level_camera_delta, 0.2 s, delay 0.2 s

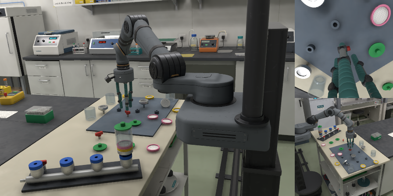R -139 495 1399, -1 100 0, 95 1 -30, 40. Base. Camera 564, -2 31 95, 100 6 0

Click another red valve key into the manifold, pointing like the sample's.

R501521498
